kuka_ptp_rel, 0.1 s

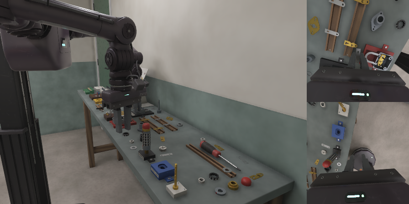R joints 98 79 -109 117 -80 -4 -3, 381 -360 171, 0 0 -100, -77 -64 0, 23. L joints 93 39 -124 104 -51 -5 -85, 443 152 71, 5 -11 -99, -84 -54 1, 12. Torso joints 853. Base. Camera 409 -974 411, 10 96 -26, 99 -11 -1

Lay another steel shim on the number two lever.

L: PTP_REL {A1 0.11, A2 0.65, A3 -0.44, A4 2.70, A5 0.22, A6 -1.21, A7 -1.53}
L: GRIP(8.7)
